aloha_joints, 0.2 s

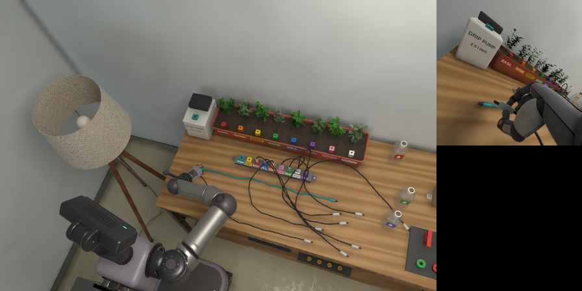R joints 85 23 65 104 30 82 -46, 518 -1 878, 26 12 -96, 85 -50 17, 2, tips 14 28 90, 15 48 91, 6 37 56, -8 34 51. Torso joints 821. Base. Camera 11 -541 2460, 37 28 -89, 34 -93 -15
[1.479, 0.394, 1.128, 1.820, 0.523, 1.429, -0.799, 0.03, 0.014, 0.028, 0.090, 0.015, 0.048, 0.091, 0.006, 0.037, 0.056, -0.008, 0.034, 0.051, 0.821, 0.000, 0.000, 0.000]

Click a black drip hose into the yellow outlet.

[1.585, 0.369, 1.100, 1.810, 0.629, 1.465, -1.013, 0.00, 0.015, 0.035, 0.088, 0.016, 0.042, 0.088, 0.006, 0.037, 0.054, -0.008, 0.034, 0.050, 0.821, 0.000, 0.000, 0.000]
